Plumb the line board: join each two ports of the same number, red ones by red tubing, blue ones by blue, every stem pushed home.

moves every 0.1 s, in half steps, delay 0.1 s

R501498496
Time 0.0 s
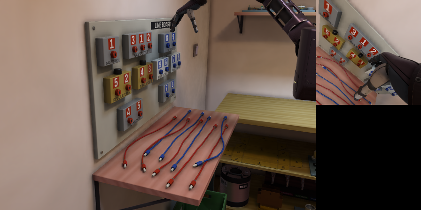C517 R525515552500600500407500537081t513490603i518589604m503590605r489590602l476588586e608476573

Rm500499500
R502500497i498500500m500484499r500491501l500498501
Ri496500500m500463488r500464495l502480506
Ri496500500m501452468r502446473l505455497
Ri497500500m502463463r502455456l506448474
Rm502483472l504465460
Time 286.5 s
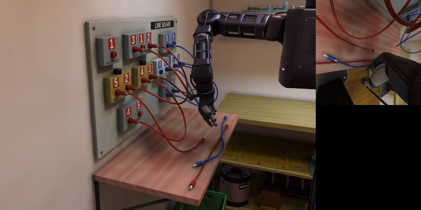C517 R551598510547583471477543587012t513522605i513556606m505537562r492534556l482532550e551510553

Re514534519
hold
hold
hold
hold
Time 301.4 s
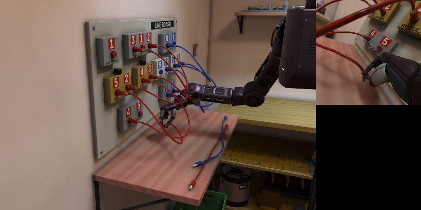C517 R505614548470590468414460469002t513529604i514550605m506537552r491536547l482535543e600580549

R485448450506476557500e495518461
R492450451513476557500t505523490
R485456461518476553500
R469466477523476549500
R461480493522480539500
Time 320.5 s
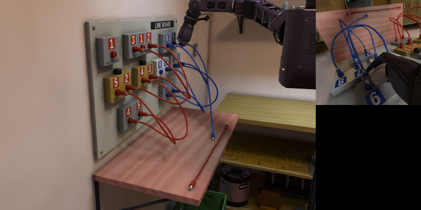C517 R530536631470564571485570430004t513528604i513550605m505538552r492537547l482535543e603493586

R496500499
R493500500e487492494
R492498502
R492496502
R494498498t501515495i503485494
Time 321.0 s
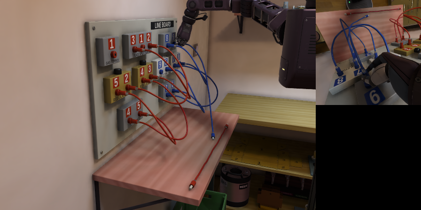C517 R529536632470564571486570430003t514528604i513550605m505538552r492537547l482535543e599491585

Rt501518494i503482493
Rt501520492i504479491
Rt502523490i505477489
Rt502527487i506473485
R499498497t502528486i506471484
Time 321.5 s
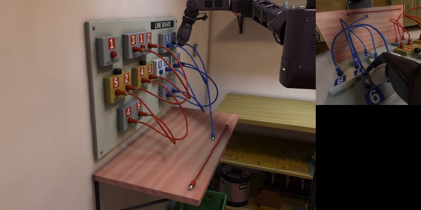C517 R529536632470564570486570430003t514529604i513550605m505538552r492537547l482535543e599491584

R504498493
R510498492i506472485
R513500492t502525489i505475487
Rt501516494i503482493
R506498494t501512496i502487495
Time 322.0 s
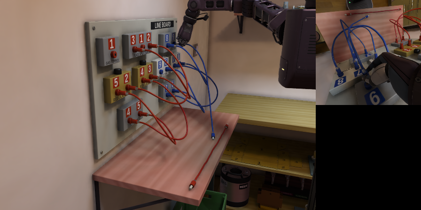C517 R530536631470564571486570430002t513529604i513550605m505538552r492537547l482535543e602491585

hold
hold
hold
hold
hold
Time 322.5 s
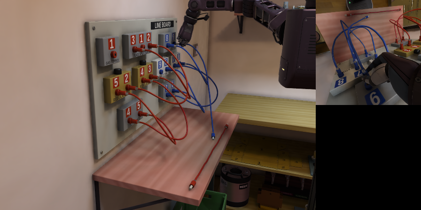C517 R530536631470564571486570430003t513528604i513551605m505538552r492537547l482535543e602491585

R502498497
hold
R501498498
R501498498
hold
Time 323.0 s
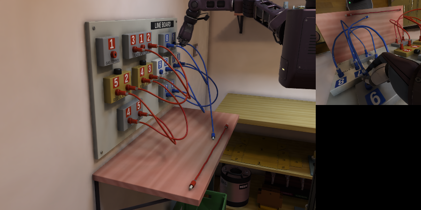C517 R530536631470564571486570430003t513528604i513551605m505538552r492537547l482535543e602491585

R501498496502504501500
R499496497502512504500
R497496498501512506500
R497498498501508503500
R494498498
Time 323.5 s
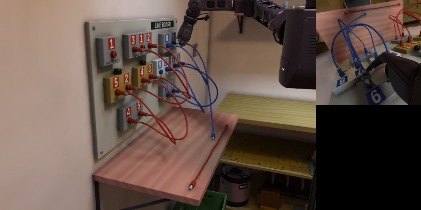C517 R530536631473563573480570432003t513528604i513551605m505538552r492537547l482535543e602491585

R493498500
R490498501
R492498502
R493498500
Rt500516494i503483493
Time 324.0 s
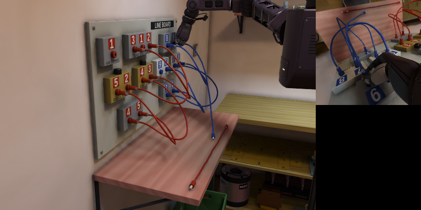C517 R529536632474563573479570432003t514529604i513551605m505538552r492537547l482535543e600490585

Rt500519493i503480492
Rt500522491i504478490
Rt501524489i503475488
Rt505525488i497475486
Rt510517493i500481491
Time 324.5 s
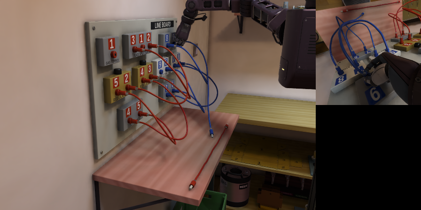C517 R527536632474563573479570432001t506531603i515550605m505538552r492537547l482535543e599490584

Rt512511497i501487495
Rt513512496
Rt511514495
Rt506513495i501487495
hold
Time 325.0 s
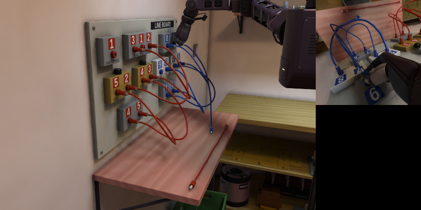C517 R528535632474563573479570432003t516528604i513550605m505538552r492537547l482535543e599490584

R497500501499496497500t499514495i502486495
R492500502499494494500
R488500504497492493500
R486500503497492493500
R490500501
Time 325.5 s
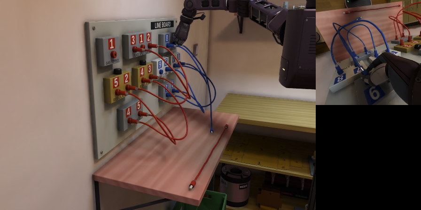C517 R526536633473565571485570430003t516528604i513550605m505538552r492537547l482535543e595491583

Rt498517494i503482493
Rt498515495i503484494
Rt499519493i504481492
Rt499522491i504478489
R498500499t499519492i504480491
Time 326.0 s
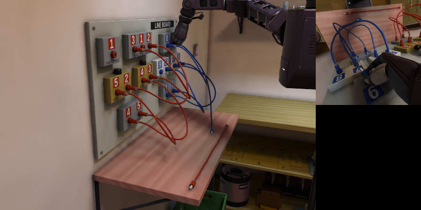C517 R525536633473565570486570430003t515529604i513550605m505538552r492537547l482535543e592491583

R498500499502502501500t499511497i502489496
R499500497503508507500t500502500i500498500
R499498497503510509500t500498500i500502500
R499498497503508507500t500498500i499502500
R503498495i500501500
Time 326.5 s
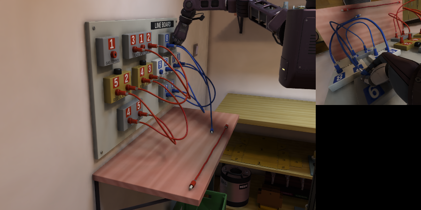C517 R525536634473563573480570432006t516527605i513552605m505538552r492537547l482535543e594491583

R513500492
R524502489e529496507
R533502486
R532502488
R518500491
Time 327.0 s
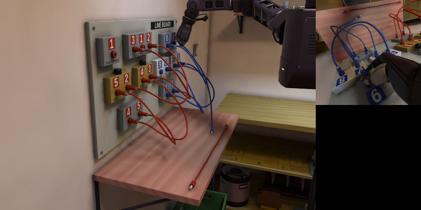C517 R530536632474563573479571432007t515526604i513553606m505538552r492537547l482535543e600490585

R506500494
hold
hold
hold
Rt497502500i500497500m500499505r500498504l500499503
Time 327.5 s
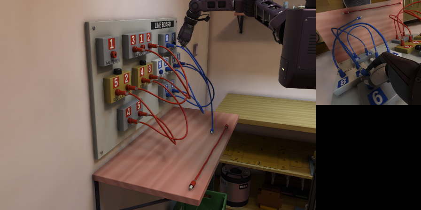C517 R531537631474563573479571432007t515526604i513553606m505538552r492537547l482535543e603490585

Rt497505500i500494500m500498510r500497509l501498508
hold
Rt500506498i501492497r500499505l501499504
Rt502516494i503483493m500500499r500500499l500500499
Rt504525488i505475487
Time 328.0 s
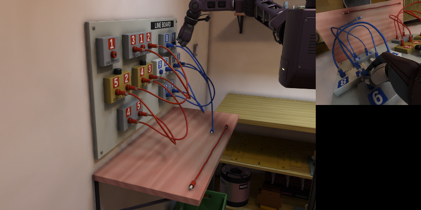C517 R531537631474563573479570432004t513527605i513551606m505536562r492534555l482533550e603490585

Rt504526488m500500497l500500498
Rt503526488i505475487m500500497r500500498l501500498
Rr500500498
Rm500500497r500500498l500500498
R499500497r500500498l500500498
R490500501
